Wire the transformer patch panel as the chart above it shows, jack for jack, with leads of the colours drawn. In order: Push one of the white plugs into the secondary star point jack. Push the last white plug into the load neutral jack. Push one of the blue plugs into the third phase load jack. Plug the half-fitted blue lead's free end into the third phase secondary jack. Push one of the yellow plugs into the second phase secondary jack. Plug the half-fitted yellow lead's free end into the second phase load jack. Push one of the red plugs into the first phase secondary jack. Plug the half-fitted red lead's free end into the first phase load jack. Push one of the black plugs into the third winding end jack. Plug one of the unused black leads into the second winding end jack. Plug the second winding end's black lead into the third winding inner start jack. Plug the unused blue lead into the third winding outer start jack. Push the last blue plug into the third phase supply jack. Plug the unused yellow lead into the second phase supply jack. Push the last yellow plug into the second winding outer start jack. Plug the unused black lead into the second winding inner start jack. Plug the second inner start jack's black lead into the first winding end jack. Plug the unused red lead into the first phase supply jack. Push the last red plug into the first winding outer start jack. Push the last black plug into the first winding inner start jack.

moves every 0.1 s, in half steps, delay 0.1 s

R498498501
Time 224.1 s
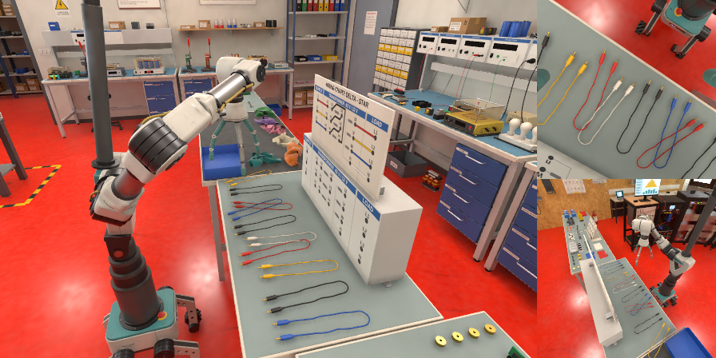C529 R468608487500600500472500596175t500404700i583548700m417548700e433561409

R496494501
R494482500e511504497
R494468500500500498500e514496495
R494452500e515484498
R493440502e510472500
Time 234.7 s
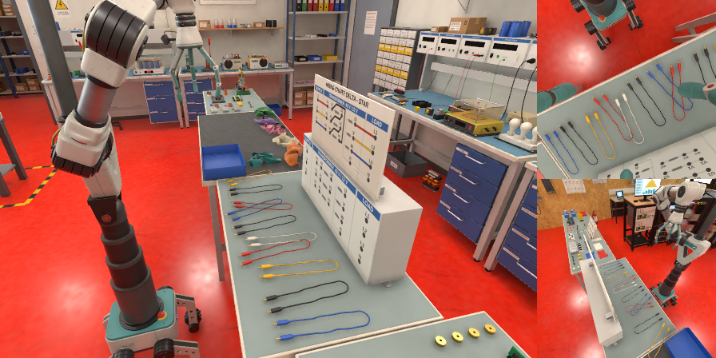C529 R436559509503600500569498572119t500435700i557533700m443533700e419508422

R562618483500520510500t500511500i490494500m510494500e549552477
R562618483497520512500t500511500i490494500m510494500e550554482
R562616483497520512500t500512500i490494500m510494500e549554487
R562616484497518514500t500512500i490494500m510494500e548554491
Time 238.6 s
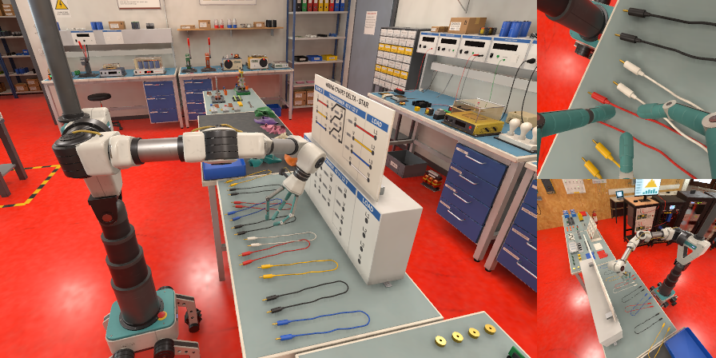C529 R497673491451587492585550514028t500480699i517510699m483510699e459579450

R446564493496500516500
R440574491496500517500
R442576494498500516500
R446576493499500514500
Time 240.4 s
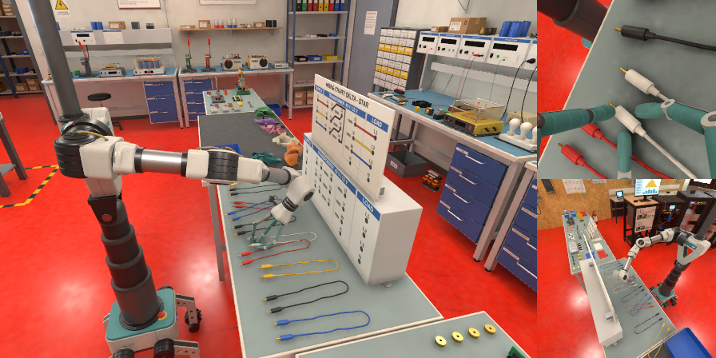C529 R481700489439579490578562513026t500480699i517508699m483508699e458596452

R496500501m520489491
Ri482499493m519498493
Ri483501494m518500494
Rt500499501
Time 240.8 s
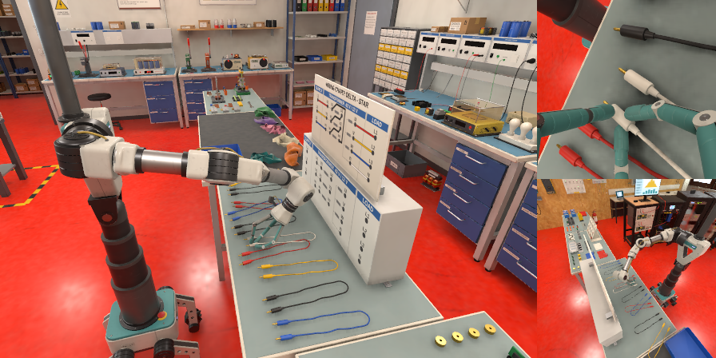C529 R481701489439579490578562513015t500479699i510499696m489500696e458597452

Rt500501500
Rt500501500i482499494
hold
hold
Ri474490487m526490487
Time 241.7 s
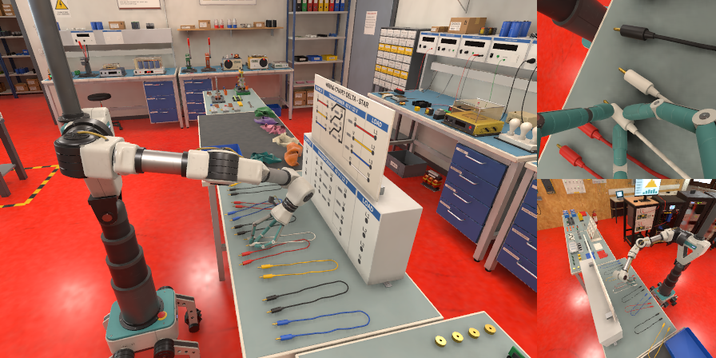C529 R481701489439579490578562513016t500478700i510497695m490498695e458597452

hold
hold
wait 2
R500476500503496497500
R504454499510488494500
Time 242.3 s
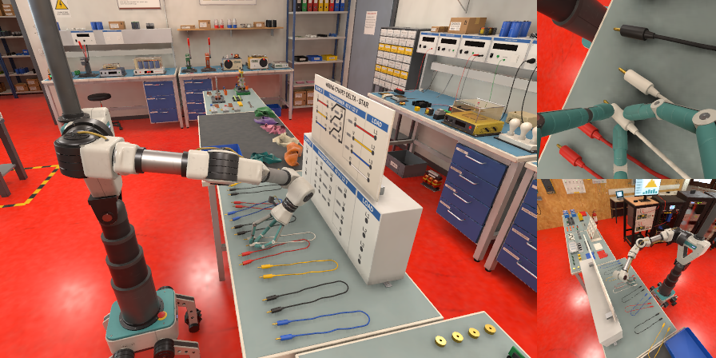C529 R481701489439579490578562513016t500478700i510497695m490498695e458597452

R517434498524470485500
R527430499538450479500e507432438
R540436498551426469500e504430427
R548446498554410464500e496438419
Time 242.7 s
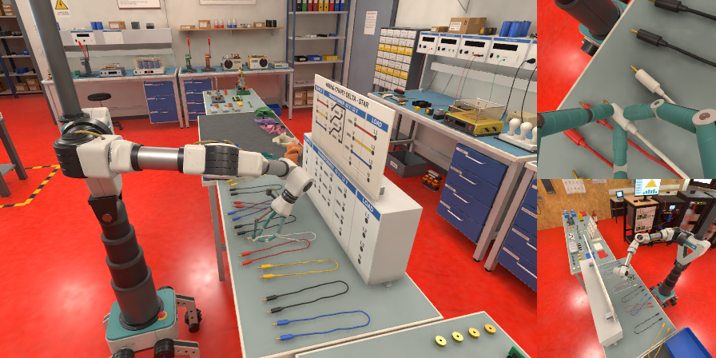C529 R485692489448585492578552536016t500478700i510497695m490498695e459588445

R552456497554398458500e492448416
R554466497550392457500e488462417
R556472498543388453500e486470422
R556480498535384451500e484482424
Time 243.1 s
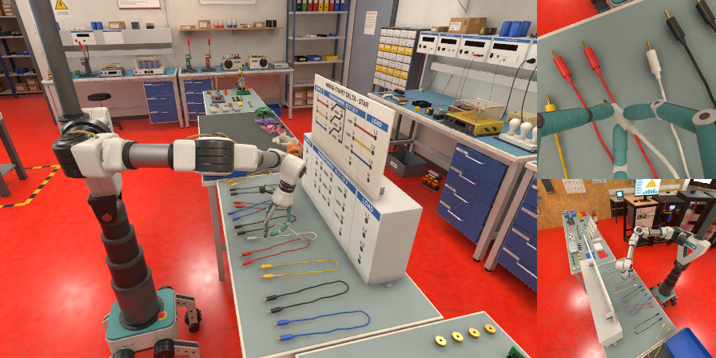C529 R495686488472596496550518584016t500478700i510497695m490498695e458578431

R556484498525382449500e483486430
R554488497517382449500e483490436
R554492497507382446500e483494442
R554498497499382444500e484502447
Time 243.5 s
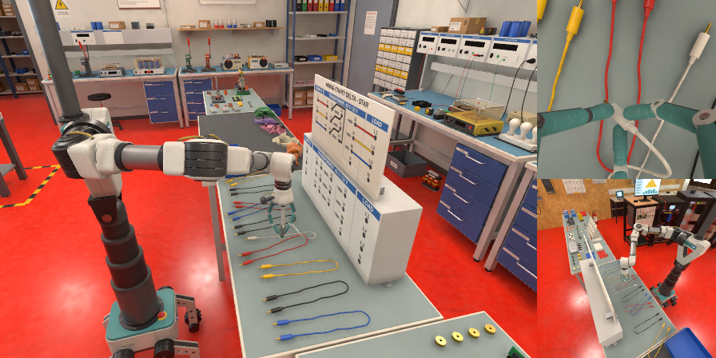C529 R507685487502600502489498599016t500478700i510497695m490498695e456575420

R554502499490384442500
R554504499482386442500e483534451
R554510497474388440500e483554451
R558514498466392438500e484568455
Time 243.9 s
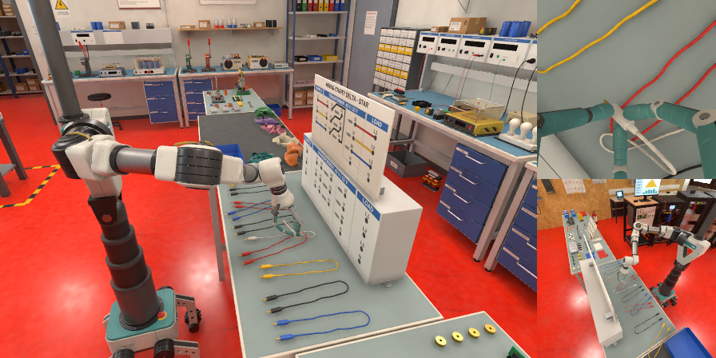C529 R519685487531595507432517572016t500478700i510497695m490498695e453576412

R566518500460398436500e489568470
R573520504456406437500e492570484
R579522507456420444500e499560504
R578524509460436453500e504550517
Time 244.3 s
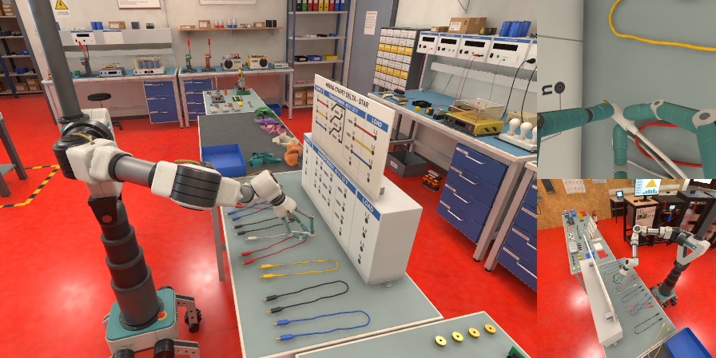C529 R532688487556582512418553518016t500478700i510497695m490498695e451586407

R576522511469456466500e507540529
R569520513479470476500e507542531
R559516511487484484500e504544526
R549512510494490490500e504538524
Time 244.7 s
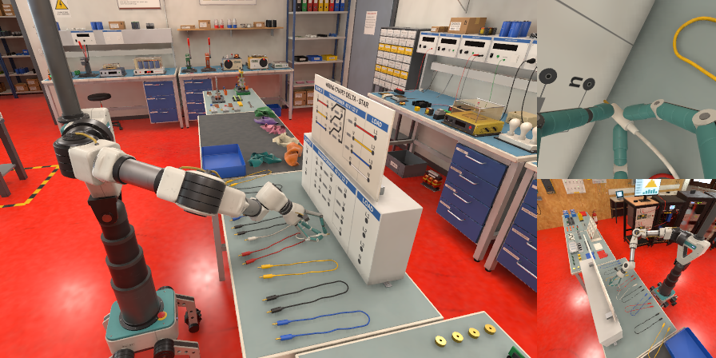C529 R545691489567573515428569488016t500478700i510497695m490498695e452593411

R532508506497496495500e502526517
R515500506
hold
hold
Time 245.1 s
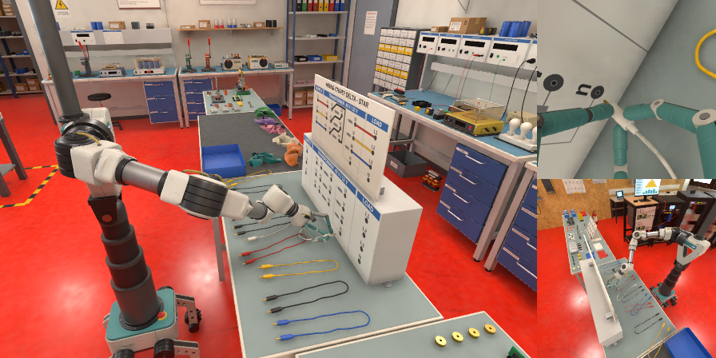C529 R551693490568571516431570484016t500478700i510497695m490498695e453597414

hold
R506496500499500504500
R513492499499500506500
R518492502499500506500
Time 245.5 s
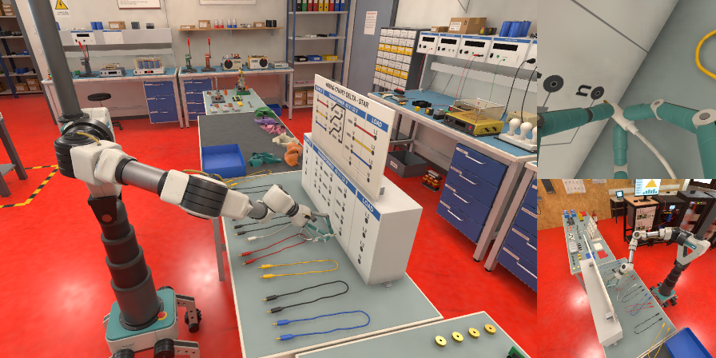C529 R551693490568572515430570484016t500478700i510497695m490498695e453597414

R516494504
R513496505
R509496504
R507496504
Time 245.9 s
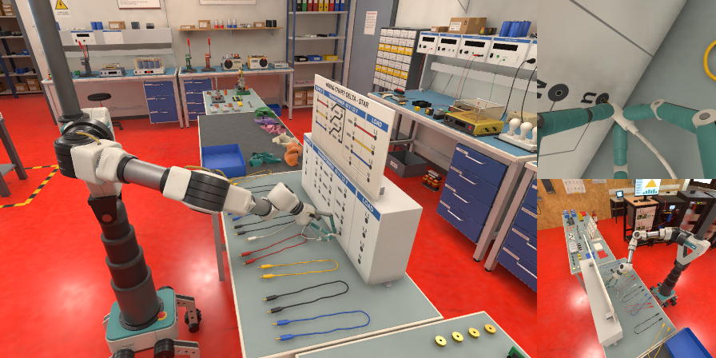C529 R554692490566573515429568484016t500478700i510497695m490498695e454596417

R508496502
hold
hold
hold
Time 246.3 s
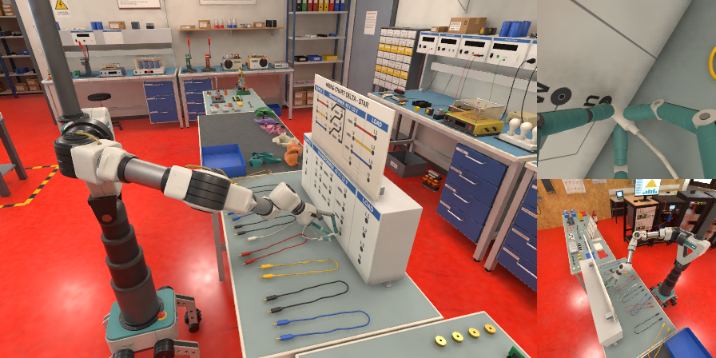C529 R555692490566573515428568484016t500478700i510497695m490498695e455596418

R503496503
R507494504
R513494505
R515492506
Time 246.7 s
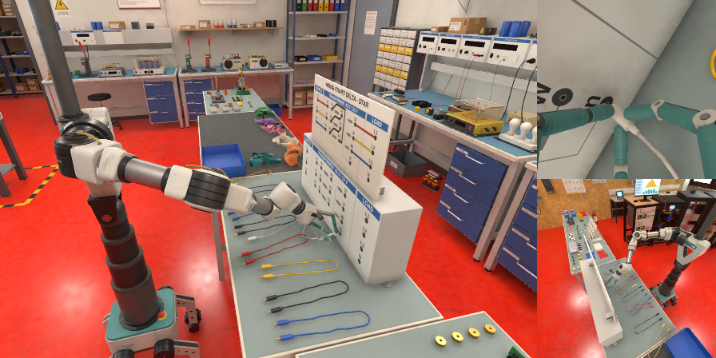C529 R556692490566573515428568484015t500479700i510498695m490499695e455596418

R515494506500500500500
hold
hold
hold
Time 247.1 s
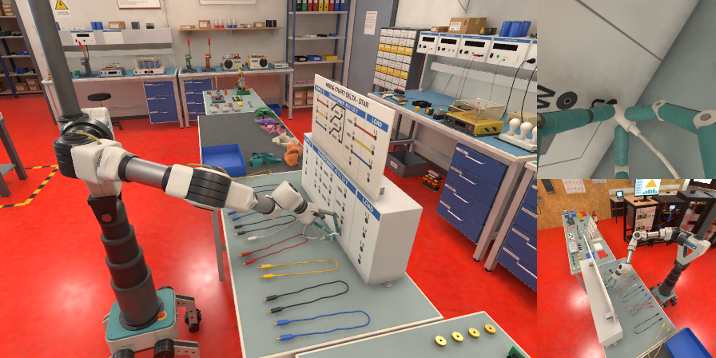C529 R557692491566574515428568484014t500479700i510499695m490500695e455595420

hold
R502498500501500486500t500511497i493503501m508502500
R500500500504500474500t500522492i480495494m521494493
R498504500510500461500t500527489i469487486m531486485
R494506499511500455500t500511496i475489489m525488489
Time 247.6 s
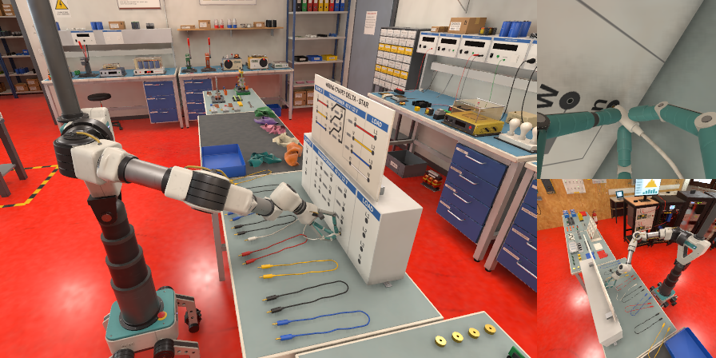C529 R558691491570570516432572484008t500490696i511503697m490503697e454598418

R488510497512500451500t500501500i484495494m516494494
R482512498513500450500t500496502i489499497m511498497
R472512495513500448500t500493503i493501499m507501499
R465514493513500450500t500493503i497503500m504503500
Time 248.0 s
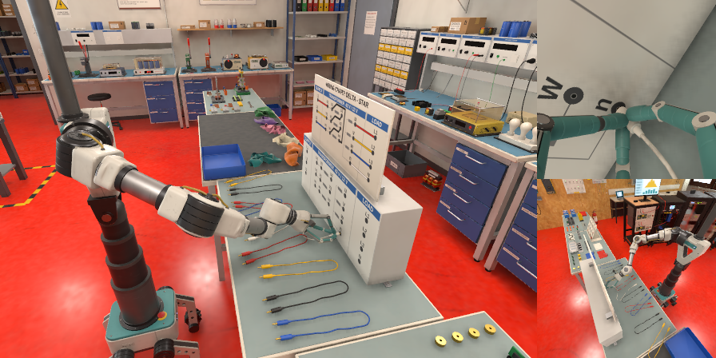C529 R558691491585549519452587489003t500495694i510500697m491500697e449613413

R460514494511500455500t500493502i498505500m502504500
R462512495509498463500t500494503i506510503m494509503
R472508497506498475500i507510503m494511502
Ri506505502m495505501
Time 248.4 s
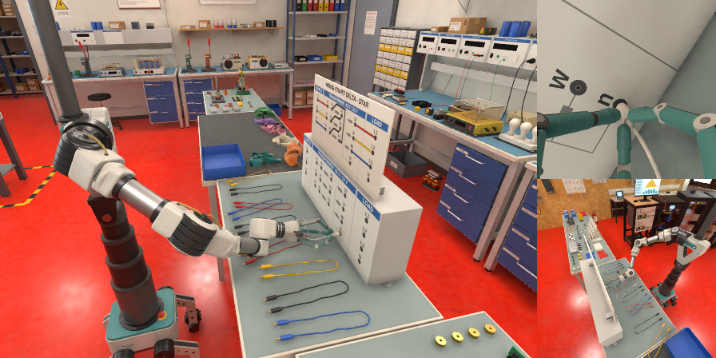C529 R553692490594525521475597495012t500485698i510505698m490505698e443625412

Ri501500500m499500500
Ri499498500
hold
hold
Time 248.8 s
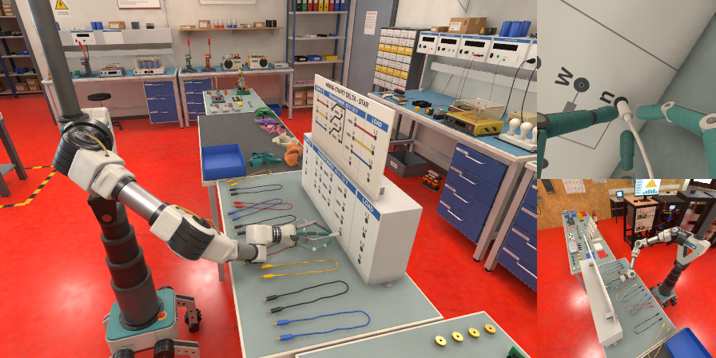C529 R552692490596519522481598496021t500483700i515509700m485509700e441628412

R498498501t500506500i495497500m504497500
hold
Rt500506500i495497500m505497500
Rt500506500i495497500m505497500
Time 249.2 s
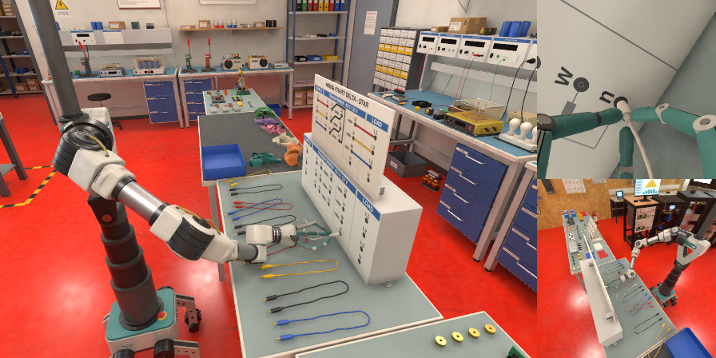C529 R552692490596519522481598496011t500489700i510506700m489506700e441628412

Rt500506500i495497500m505497500
Rt500506500i494497500m505497500
Rt500504498i494497497m505497498
Rt500509496i488493494m512494495
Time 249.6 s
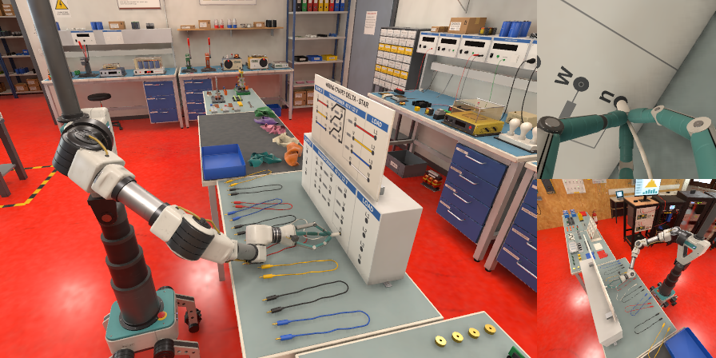C529 R552692490596519522481598496003t500495700i507504701m492504701e441628412

R501496502t500513495i483490492m517491493
R505494505i483490493m517491493
R509492504i483490493
R515492506
R519490505e511492513
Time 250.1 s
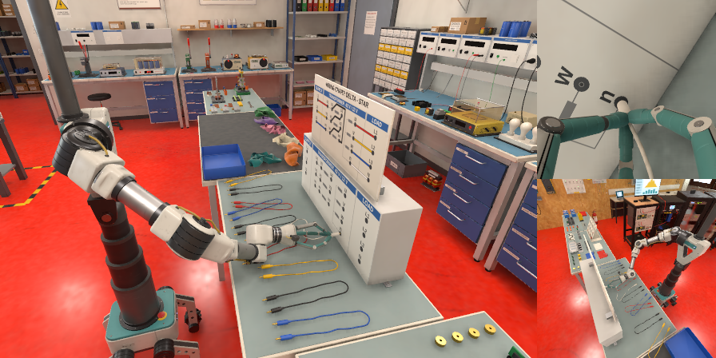C529 R552692490596519522481598496000t500497699i507504700m493504700e442628412

R522494503
R526494502
R532492504
R534492502t500507497i485493495m514495495
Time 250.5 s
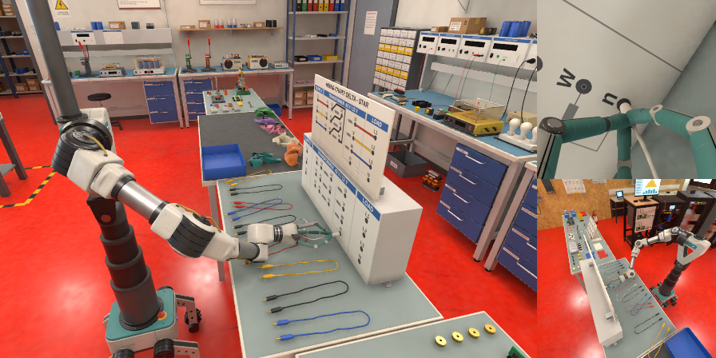C529 R553691490596520522481598496000t500499698i506502699m493501699e443627413

hold
Rt500506498i485493495m514496496
R528494503i485494495m512496498
Rt500506498i484494494m514495497
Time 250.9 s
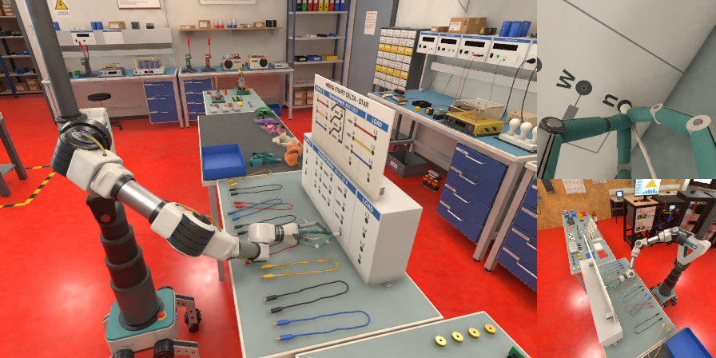C529 R554691490595520523480598496000t500500698i508502700m493501697e443626413

Rt500507497i483493493m515494497
Rt500508497i481492492m516493496
R526492502
R528490503
R530488503
R531486501
R530490503i482492493
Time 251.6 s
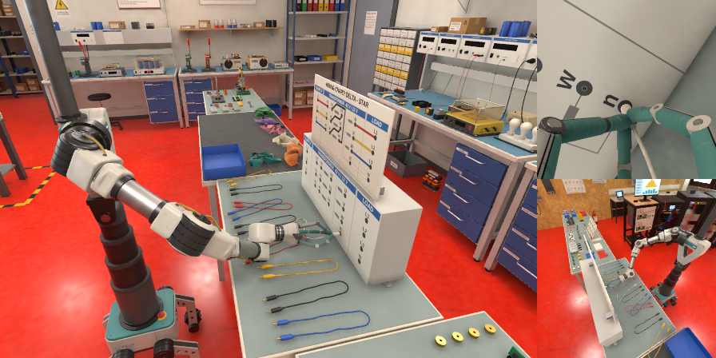C529 R555690490595520522481598496000t500500698i508502700m492502697e443626413

Rm516494497
R526492502
hold
R526492502
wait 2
R518492500t500505498i485494494m513495498
R507490498t500494500i496501497m503501501
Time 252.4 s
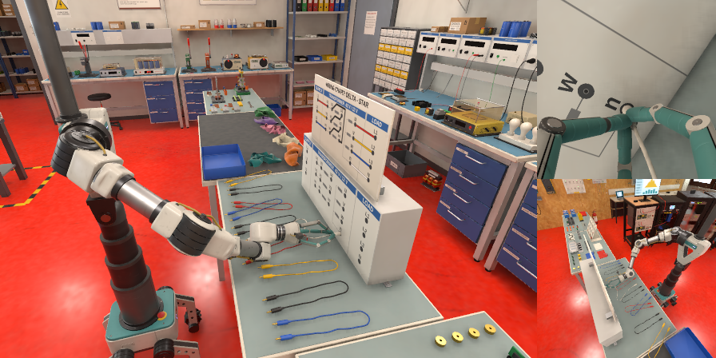C529 R555690490595520523480598496000t500500698i508501700m493502696e443626413

R495490495t500481502i508508499m491508503
R479488493500502500500t500478502i513510500m487510503
R459484490497502503500i512508501m485510503
R441476489498502508500
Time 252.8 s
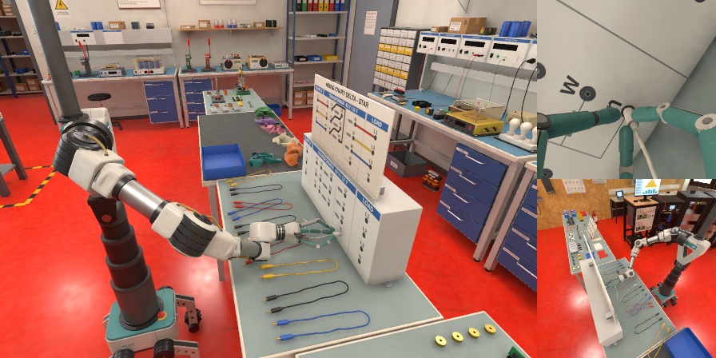C529 R555689490596520522481598496021t500482699i515508699m486508699e443625412

R429460486496500516500m498501500
R423444485498502526500m501499500e491442430
R424432489505506547500e499418432
R426430498514514567500
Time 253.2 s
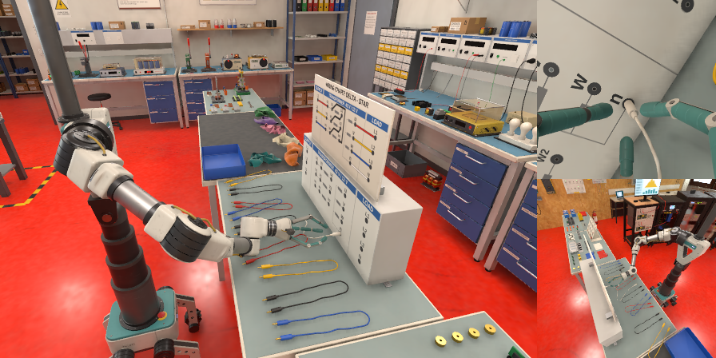C529 R545685487594528521473596495035t500476699i520512700m479512700e441620402

R434436508521522581500
R440446518523528588500
R448456520525536591500
R453460523524546595500e539432543
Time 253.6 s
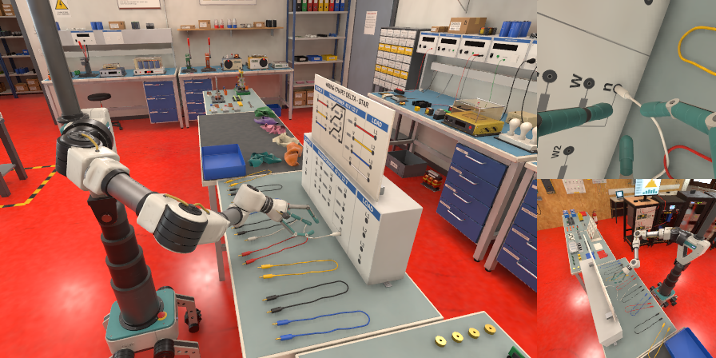C529 R534676487578560517438578508035t500476699i521512700m479512700e443605396

R454464526521556596500e544446565
R453468530520570594500e547458584
R453472532519582589500e547464594
R453476532513596580500e541472599
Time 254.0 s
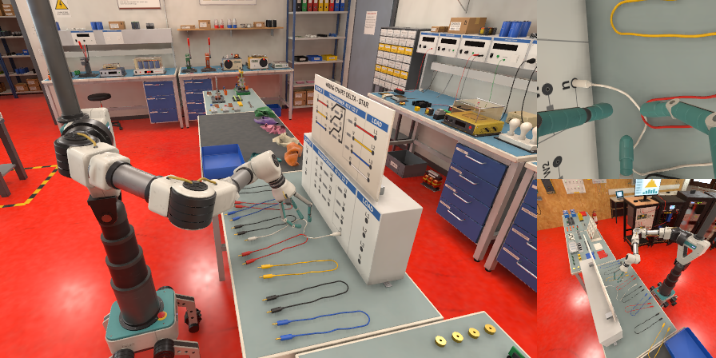C529 R525673489542590509415536539035t500476699i521512700m479512700e449595404

R456480528507604570500
R458482527500610560500
R459486525493612552500
R461488523485614544500e520486585
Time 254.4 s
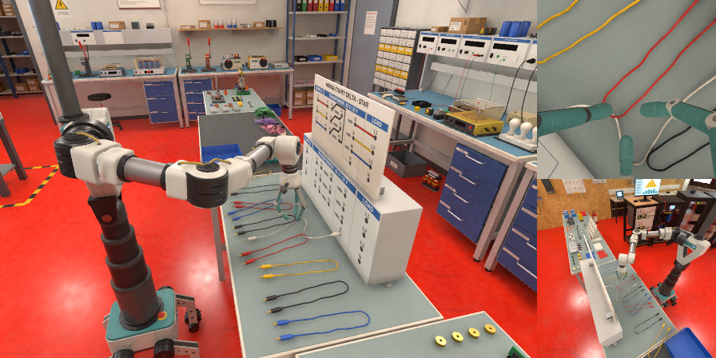C529 R516670493505600502443501582035t500476699i521512700m479512700e456591420

R462488521478616540500e515484582
R464490520471616534500e511484579
R464490520468616531500e510494577
R464492520460616527500e504498575
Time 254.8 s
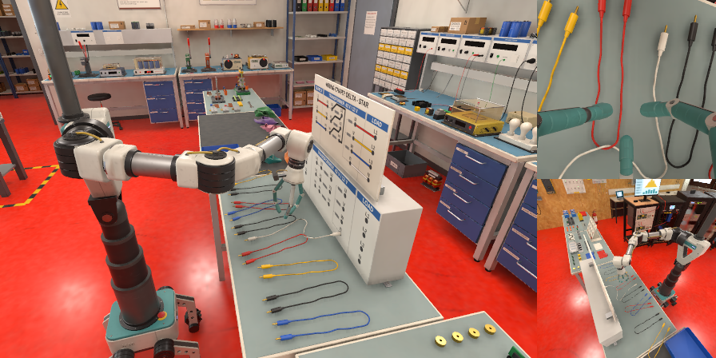C529 R509668497480598498505503600035t500476699i521512700m479512700e458589433

R464492520457614524500e503500571
R464492520451612521500e500502568
R465494518451608517500e501502560
R469494515451596513500
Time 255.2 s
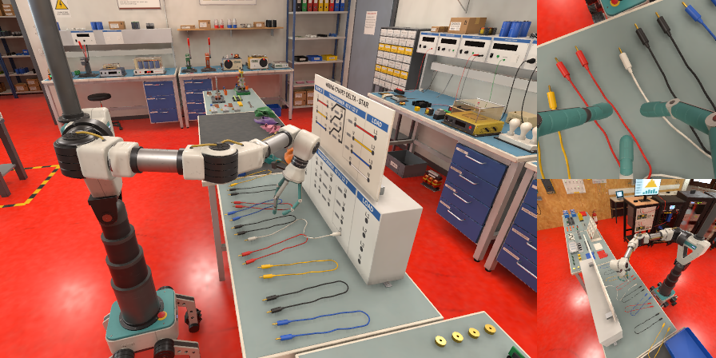C529 R502667499463593494561529574035t500476699i521512700m479512700e459588444

R472496512456580512500
R477496511465562508500
R484498508474544506500
R488498505485526502500
